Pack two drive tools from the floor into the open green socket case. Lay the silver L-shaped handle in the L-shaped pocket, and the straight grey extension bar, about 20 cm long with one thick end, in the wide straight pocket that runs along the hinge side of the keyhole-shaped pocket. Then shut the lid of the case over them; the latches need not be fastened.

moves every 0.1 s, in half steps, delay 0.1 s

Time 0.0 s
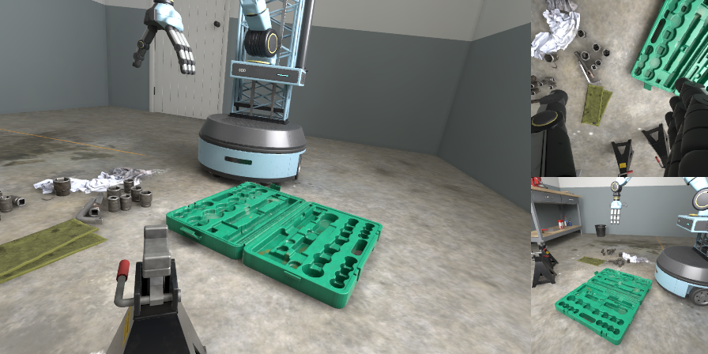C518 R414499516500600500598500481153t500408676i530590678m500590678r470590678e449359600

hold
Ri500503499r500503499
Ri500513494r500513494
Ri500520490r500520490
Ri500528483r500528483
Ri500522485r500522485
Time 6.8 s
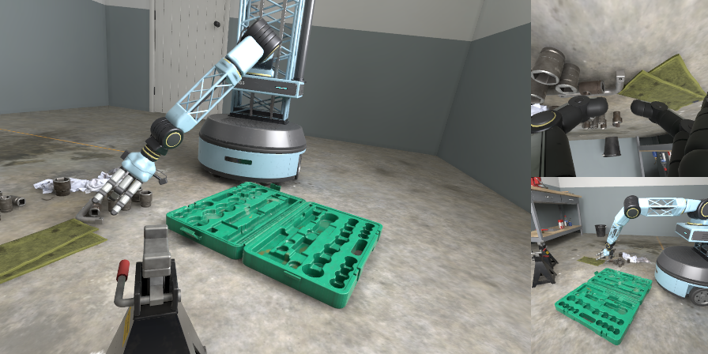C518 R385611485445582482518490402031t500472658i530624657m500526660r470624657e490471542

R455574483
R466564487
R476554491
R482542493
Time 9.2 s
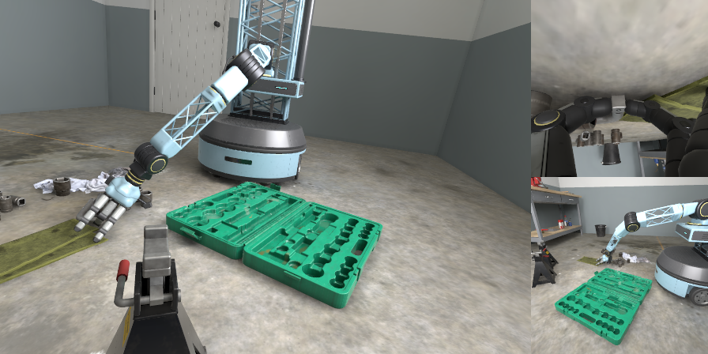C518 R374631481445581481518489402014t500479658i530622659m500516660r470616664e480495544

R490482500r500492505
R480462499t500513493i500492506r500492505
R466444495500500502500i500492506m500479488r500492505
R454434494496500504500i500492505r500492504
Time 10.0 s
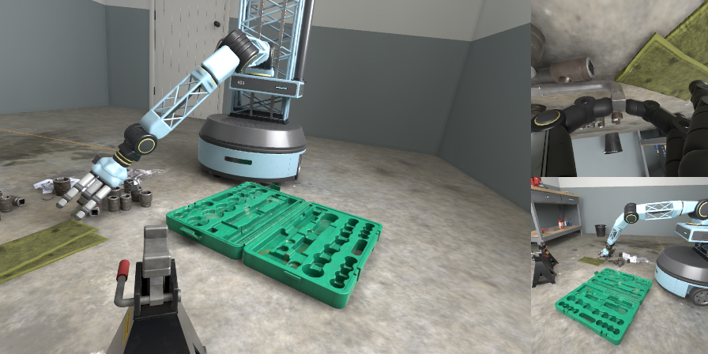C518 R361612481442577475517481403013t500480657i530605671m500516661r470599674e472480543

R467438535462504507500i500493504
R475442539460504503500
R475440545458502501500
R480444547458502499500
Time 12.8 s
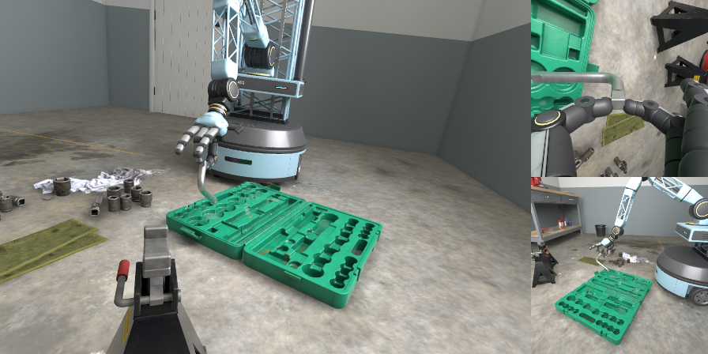C518 R461569475490578439477438425013t500479658i530597676m500515661r470595676e458408563

R613504480493500482500e510522486
R617504480493502482500e511526484
R615506482495502482500e513528482
R617504480493500480500e517530479
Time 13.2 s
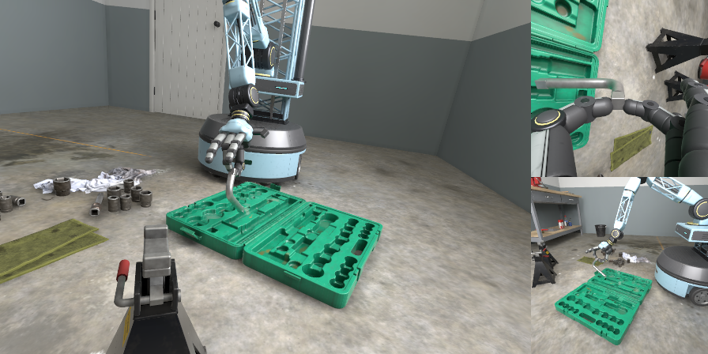C518 R485570471498576435468438428013t500479658i530597676m500515661r470595676e462413560

R613504480493500482500e519532479
R611506482493500482500
R591502483494500486500t500514491i500499500m500484489r500499500
R566500490496500490500
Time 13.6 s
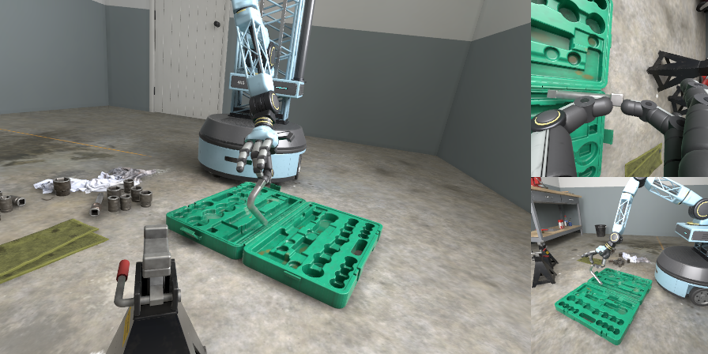C518 R508572467507573432461440431010t500478660i530597676m500512659r470595676e467419555

R536498495498500494500i500499500m500485491
R514502500t500512494i500498500m500488495
R500506500
Rt500499503i500529481m500504506r500531481
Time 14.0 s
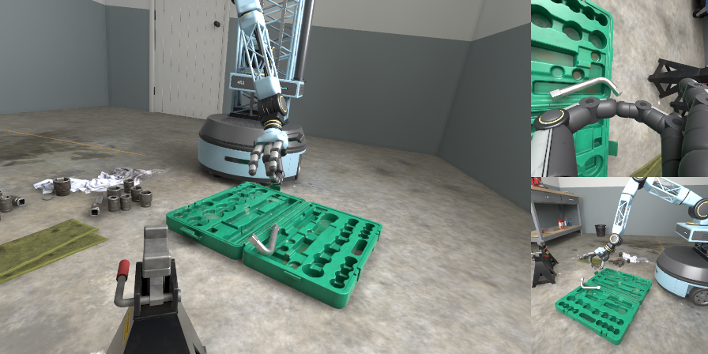C518 R515572465509572431458440432000t500486656i530595676m500504655r470594676e469422554

Rt500502502m500503505
Rt500505501
hold
Rt500502498i500501499m500498499r500501499
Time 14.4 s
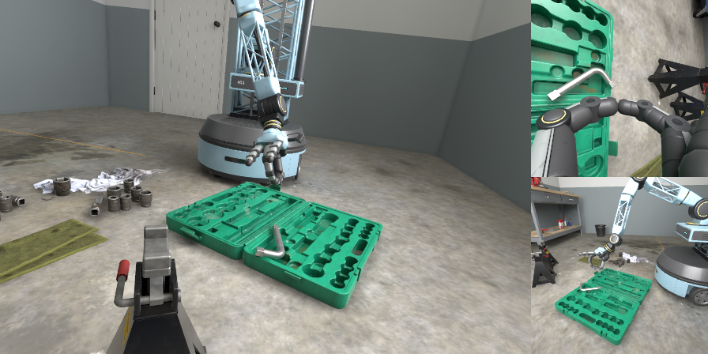C518 R514572465509572431458440432000t500487659i530623658m500507660r470624658e468422554

Rt500502498i500496504m500496498r500497502
R500504494504496502500t500499498i500496503m500500499r500497502
R498510486508492502500t500491500i500499501m500510501r500501500
R495520472514486504500t500486500i500502498m500518501r500503498
R493530460520480505500t500483501i500503497m500520500r500503497
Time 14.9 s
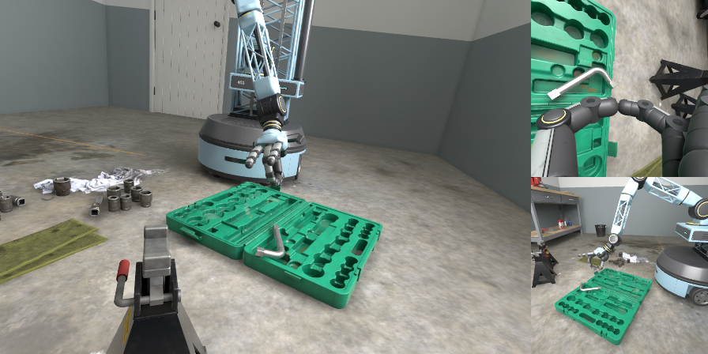C518 R515573464511574433461442429000t500485658i530619662m500509659r470621659e469422553

R494536452526476507500i500505496m500514500
R492536452526474507500i500505496
R494534452526474507500i500505496r500504496
R492536452526474507500t500499500i500504496r500505496
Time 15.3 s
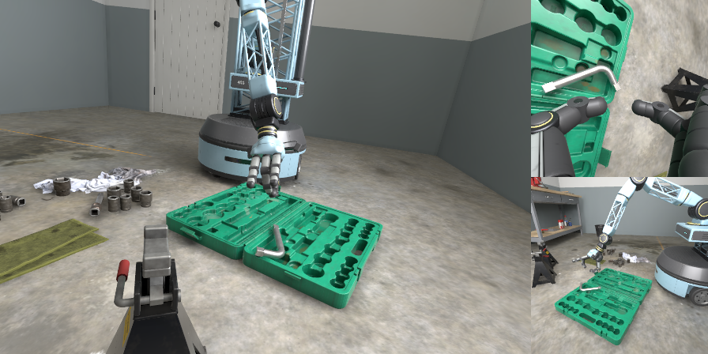C518 R513581456517584449476453415035t500470659i530621661m500528660r470620661e478426551

R496534450526474507500t500500499
R492538452526474507500i500502498r500504496
R497540456524476507500i500504496r500501499
R497542460522478507500
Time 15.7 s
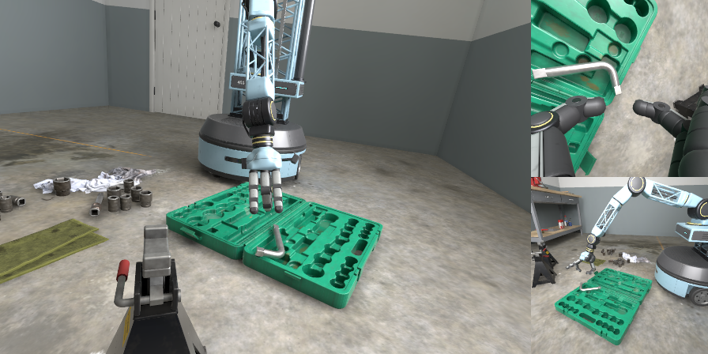C518 R512588446520593469494469405037t500469658i530621660m500529660r470624657e489439546

R497544464520480505500
R497556472516484505500i500503497
R499568480510490504500
R504574488504494502500
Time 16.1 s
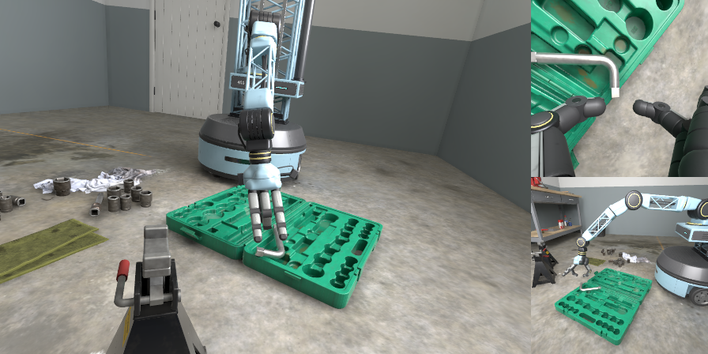C518 R511598439519597486510484402037t500469658i530622660m500529660r470625657e493463542

R500570494
R502562498i500503497
R500552498
R502542498
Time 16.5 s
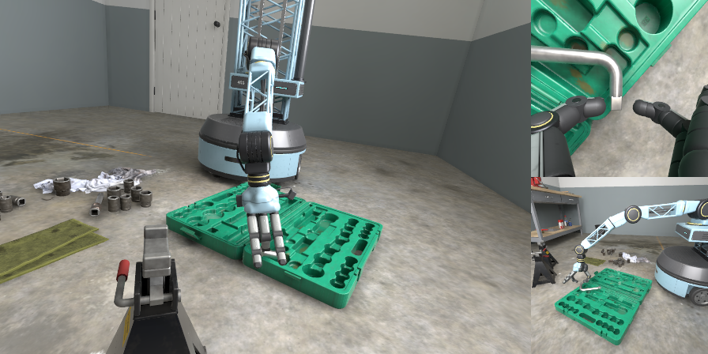C518 R511611438519598489513487402037t500469658i530621660m500529660r470625657e494482542

R500534500i500503497
R500518500
Ri500503497
Ri500503497
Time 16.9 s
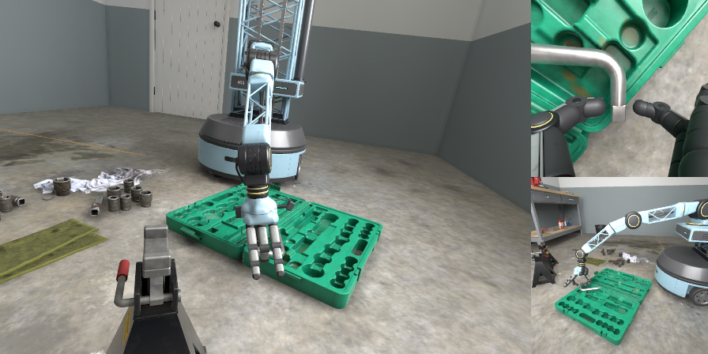C518 R511620438519598489512487402037t500469657i530619662m500529660r470625657e494490543

Ri500506494
hold
R496500500
R492502500t500502501m500498500
Rt500505501m500495500
